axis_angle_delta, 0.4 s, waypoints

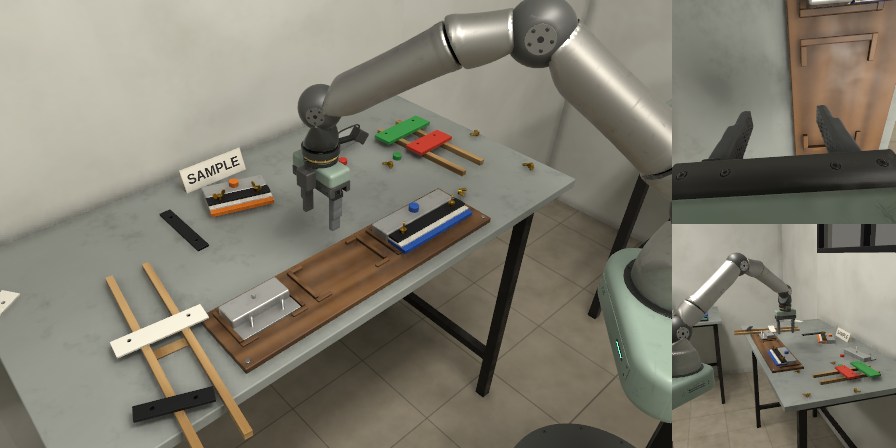R 664 -82 92, 1 0 -100, -77 64 -1, 68. Camera 481 813 768, 13 -78 -61, -99 -17 0

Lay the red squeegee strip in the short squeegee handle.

position: -5.9 -13.6 0.0; rotation: -0.15 0.65 0.74 0.6
